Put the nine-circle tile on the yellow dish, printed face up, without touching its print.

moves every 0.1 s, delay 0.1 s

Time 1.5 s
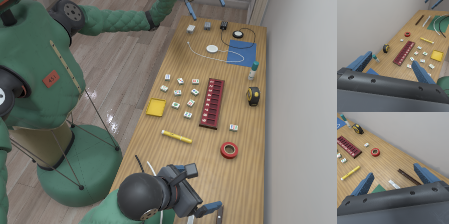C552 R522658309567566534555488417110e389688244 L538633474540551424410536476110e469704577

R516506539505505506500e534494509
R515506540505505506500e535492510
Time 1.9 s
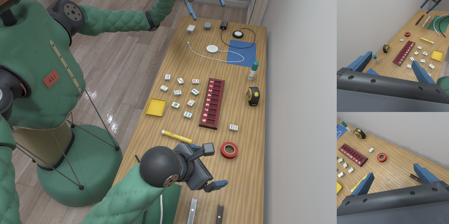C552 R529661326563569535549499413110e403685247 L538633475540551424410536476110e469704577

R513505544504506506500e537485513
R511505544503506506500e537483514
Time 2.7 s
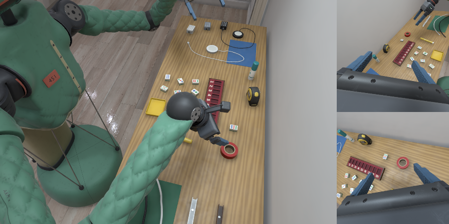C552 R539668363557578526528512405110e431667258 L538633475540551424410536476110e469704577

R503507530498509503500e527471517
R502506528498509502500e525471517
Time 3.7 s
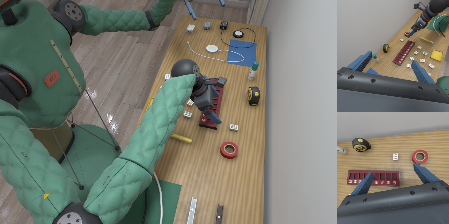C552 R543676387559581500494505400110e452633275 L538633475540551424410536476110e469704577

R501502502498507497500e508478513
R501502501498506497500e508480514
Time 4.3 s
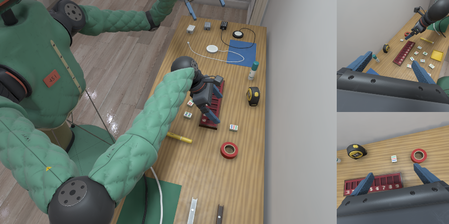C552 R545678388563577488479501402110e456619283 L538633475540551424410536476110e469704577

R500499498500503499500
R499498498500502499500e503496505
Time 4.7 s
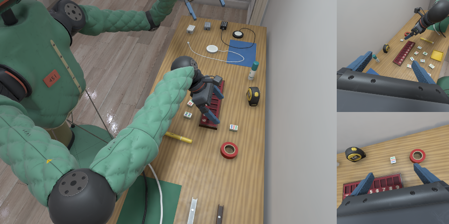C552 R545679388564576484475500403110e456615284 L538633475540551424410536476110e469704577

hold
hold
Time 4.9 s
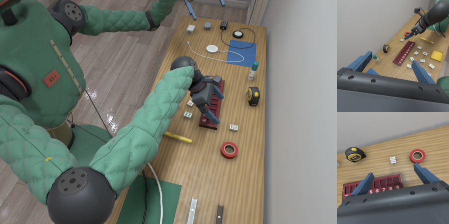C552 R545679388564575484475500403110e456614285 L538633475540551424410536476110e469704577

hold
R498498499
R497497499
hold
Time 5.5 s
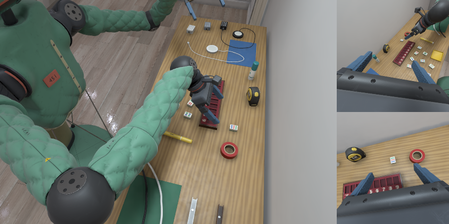C552 R545678388564575484475500403110e456614284 L538633475540551424410536476110e469704577

R504506498500500500460
R509512497500500500460
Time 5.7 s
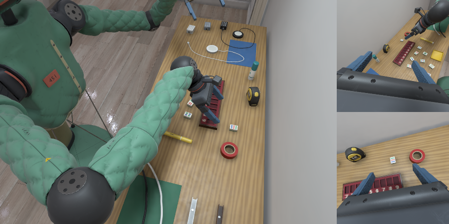C552 R545679388564576484475500403093e456614284 L538633475540551424410536476110e469704577

R514518496500500500460
R517520495500500500472
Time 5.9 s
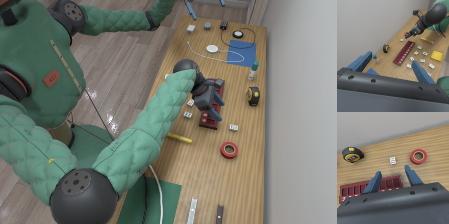C552 R547681387563576484475500403064e457616285 L538633475540551424410536476110e469704577

R517521495e509515506
R518522494e509513507
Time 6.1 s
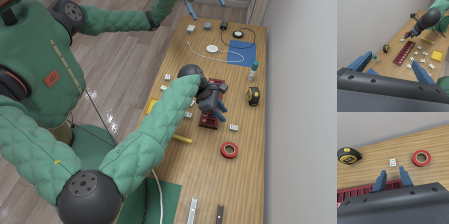C552 R552687386563576484475500403036e458620285 L538633475540551424410536476110e469704577

R518521494e510516508
R517520494
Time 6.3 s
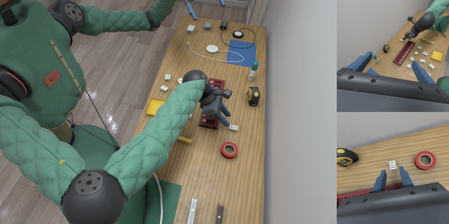C552 R556692385563576484475500403036e460622286 L538633475540551424410536476110e469704577

R514518495
R511513496
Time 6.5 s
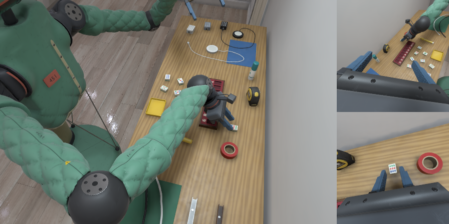C552 R559696384563576484475500403036e461625287 L538633475540551424410536476110e469704577

R508509497
R504505498
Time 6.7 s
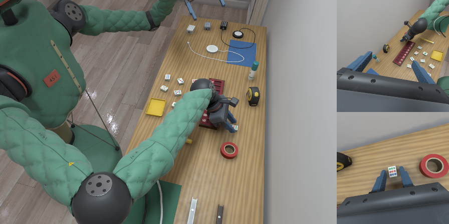C552 R563700383563576484475500403036e462627288 L538633475540551424410536476110e469704577

R502501499
hold
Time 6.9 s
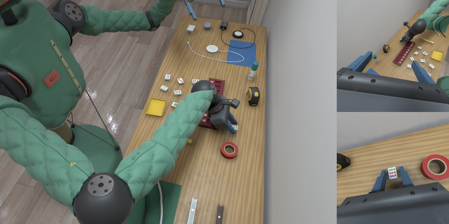C552 R563701383563576484475500403036e462628288 L538633475540551424410536476110e469704577

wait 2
R499499499500500500481
hold
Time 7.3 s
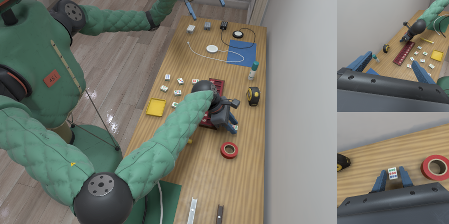C552 R564701383563576484475500403036e463629288 L538633475540551424410536476110e469704577

hold
hold
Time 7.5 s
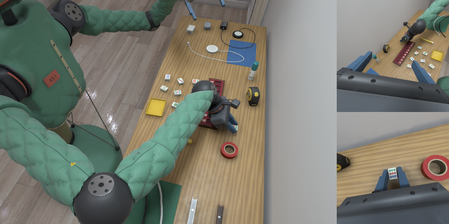C552 R564701383563576484475500403022e463629288 L538633475540551424410536476110e469704577

R498494500
R498486500
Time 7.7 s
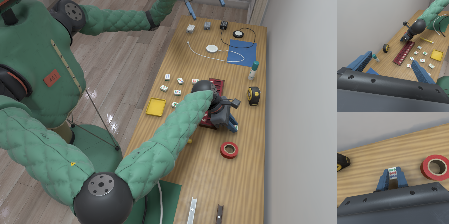C552 R564701383563576484475500403021e463629288 L538633475540551424410536476110e469704577

R493479502e500489503
R484475505
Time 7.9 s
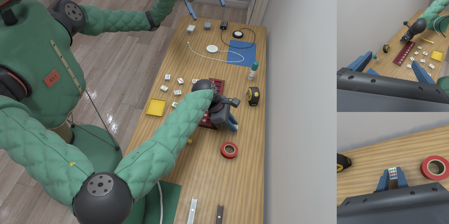C552 R563699383563576484475500403021e462628288 L538633475540551424410536476110e469704577

R473477508
R465482511
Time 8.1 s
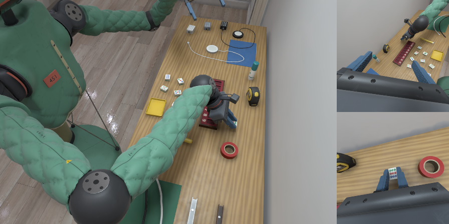C552 R561694384563576484475500403021e461624288 L538633475540551424410536476110e469704577

R461488513e498492500
R459491513
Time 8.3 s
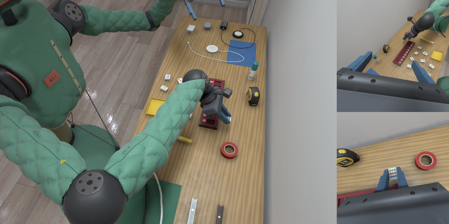C552 R553690387564576484476500403021e460622286 L538633475540551424410536476110e469704577

R458494513
R458496514
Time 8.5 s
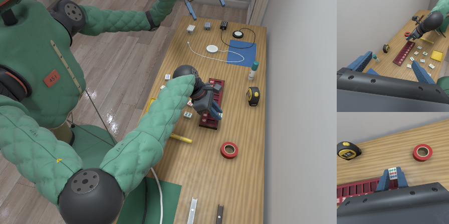C552 R545688390564575484476500403021e459619286 L538633475540551424410536476110e469704577

R459498514e503497505
R458499514e503496505
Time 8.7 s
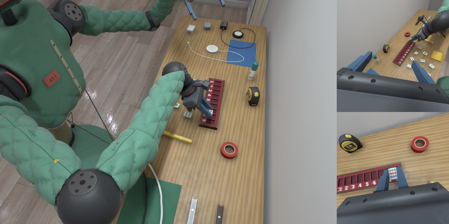C552 R536688393564576484475500403021e458619286 L538633475540551424410536476110e469704577

R459499513e504498506
R458500513e505500507
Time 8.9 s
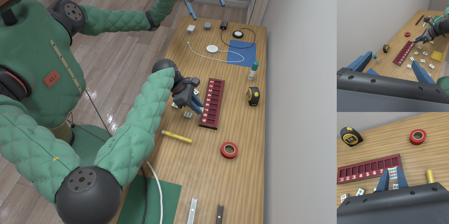C552 R527687396564576484475500403021e458617286 L538633475540551424410536476110e469704577

R459500513e506500507
R459501514e508501510
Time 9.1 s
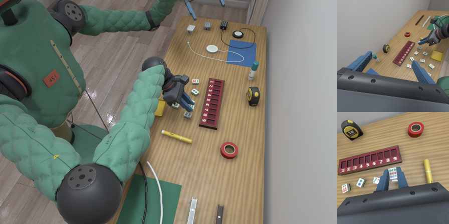C552 R518688399564576484475500403021e459616287 L538633475540551424410536476110e469704577

R459502514e510503513
R459504514e511503514
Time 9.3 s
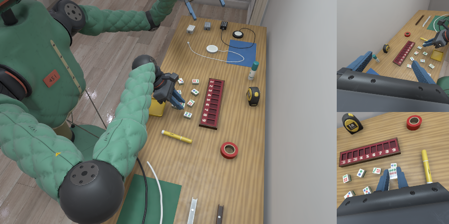C552 R510688402563576484475500403021e460616289 L538633475540551424410536476110e469704577

R461506513e512504515
R463508512e513507517
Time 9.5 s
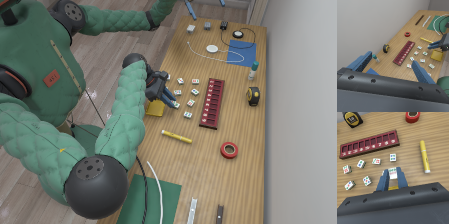C552 R501689405563576484475500403021e462616292 L538633475540551424410536476110e469704577

R469509509e511507514
R477511507e510510512
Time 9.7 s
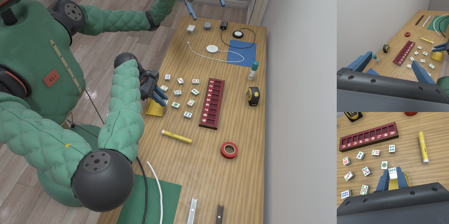C552 R493691407563576484475500403021e465617295 L538633475540551424410536476110e469704577

R487509504
R494505501500500500500
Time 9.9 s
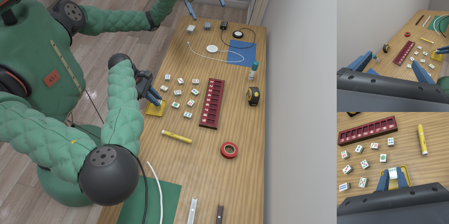C552 R488693409563576484475500403021e467618298 L538633475540551424410536476110e470704577

hold
hold
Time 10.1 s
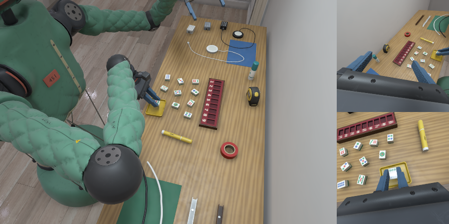C552 R487695409563576484475500403021e468619299 L538633475540551424410536476110e469704577

hold
R499503500
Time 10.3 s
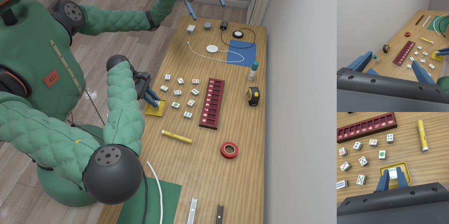C552 R487695409563576484475500403021e468619299 L538633475540551424410536476110e469704577

R498508500
R498509500
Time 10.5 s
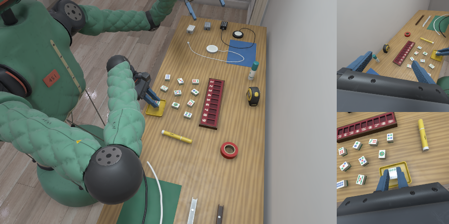C552 R487696409563576484475500403021e468620299 L538633475540551424410536476110e469704577

R499508499
R499505499
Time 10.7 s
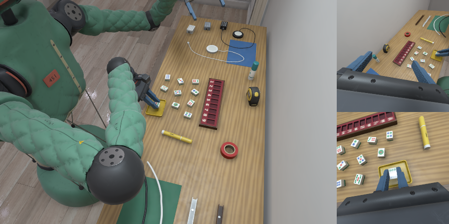C552 R487698410563576484476500403021e469621299 L538633475540551424410536476110e469704577

R499502499
R499500500
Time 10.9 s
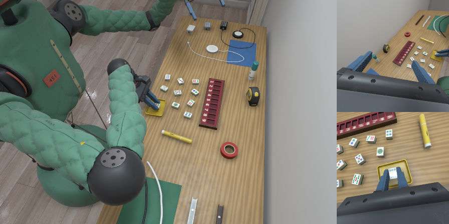C552 R487700409563576484475500403021e469623299 L538633475540551424410536476110e469704577

hold
hold
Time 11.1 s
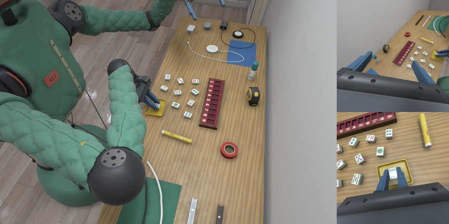C552 R487700409563576484475500403021e469623299 L538633475540551424410536476110e469704577

hold
R499498499500500499510
R499498499500500499509
hold
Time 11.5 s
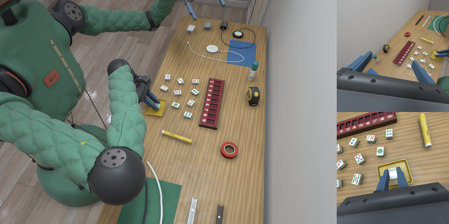C552 R487700409564575484475500403021e469623299 L538633475540551424410536476110e469704577

hold
hold
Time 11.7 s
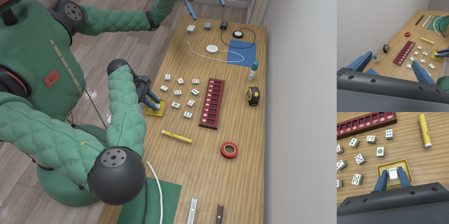C552 R487700409564575484475500403030e469623299 L538633475540551424410536476110e469704577

hold
R497495500
R495487500e498491500
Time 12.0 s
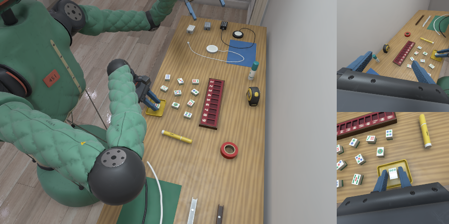C552 R487700409564575484475500403030e469623299 L538633475540551424410536476110e469704577

R493475501500500500504e496484499
R489465502e494479499
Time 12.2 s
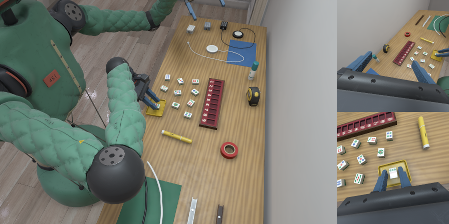C552 R486696410564575484475500403030e469621300 L538633475540551424410536476110e469704577

R487459503500500500540e493477499
R486457503500500500540e492475500
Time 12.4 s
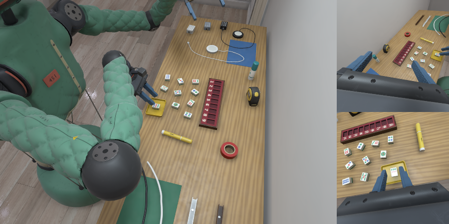C552 R483688410564575484476500403044e467616300 L538633475540551424410536476110e469704577

R487462503500500500540e492477500
R488469502500500500536
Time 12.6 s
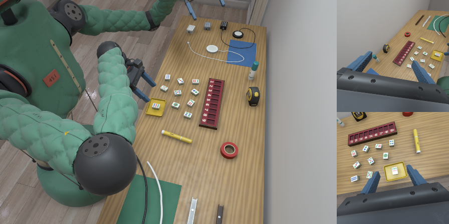C552 R480679411564575484476500403084e466610300 L538633475540551424410536476110e469704577

R492479501
R496489500
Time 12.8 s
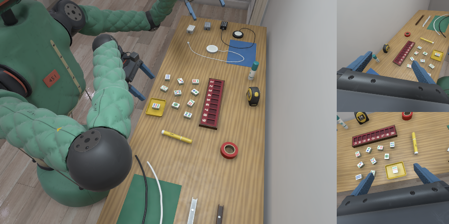C552 R478674411564575484476500403110e464605300 L538633475540551424410536476110e470704577

hold
hold
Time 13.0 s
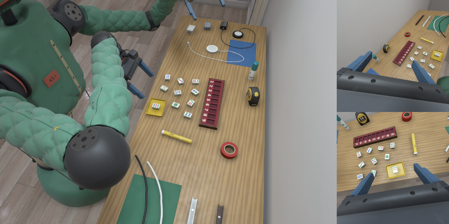C552 R478672412564575484476500403110e463604300 L538633475540551424410536476110e470704577

hold
hold
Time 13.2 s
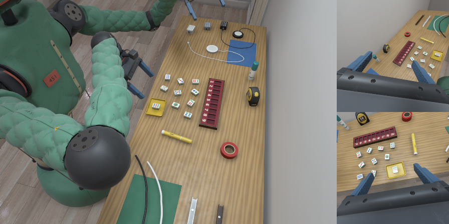C552 R478672411564575484476500403110e463604300 L538633475540551424410536476110e470704577

hold
hold
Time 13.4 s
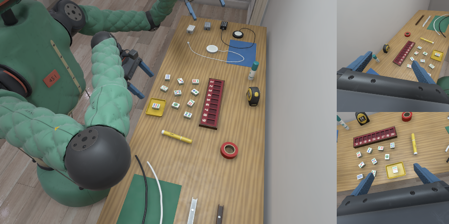C552 R478672412564575484476500403110e463604300 L538633475540551424410536476110e470704577

hold
hold
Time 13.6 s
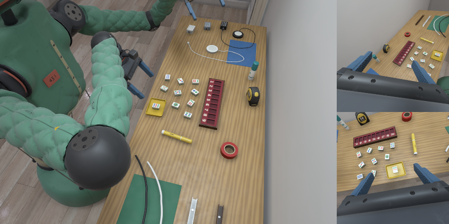C552 R478672412564575484476500403110e463604300 L538633475540551424410536476110e470704577

done
